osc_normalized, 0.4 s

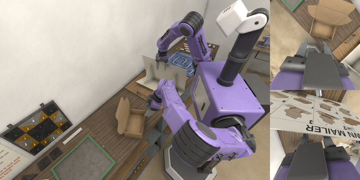R 302 -427 271, 1 8 -100, -98 21 0, 50. L 407 23 312, 43 -1 -90, -2 -100 0, 50. Base. Camera 386 493 976, 12 -69 -72, -99 -8 -9

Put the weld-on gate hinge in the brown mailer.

[0.179, 0.210, -0.002, 0.000, 0.000, 0.000, -0.07, 0.000, 0.000, 0.000, 0.000, 0.000, 0.000, -0.06, 0.000, 0.000, 0.000]
